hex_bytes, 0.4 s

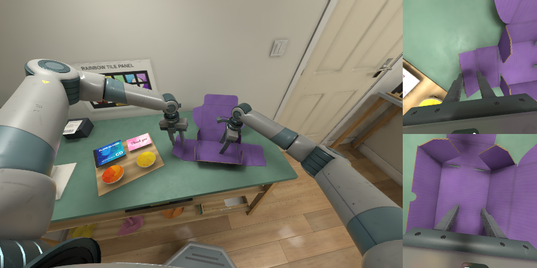R 117 640 518, -24 97 3, 11 0 99, 67. L -127 607 516, 5 100 0, 99 -5 -10, 41. Base. Head 9 46. Camera 657, 0 72 70, 100 0 0

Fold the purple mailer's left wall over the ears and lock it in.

7F28038008008008007A880386D7BB8368077F6CCF8007FD7FC800800
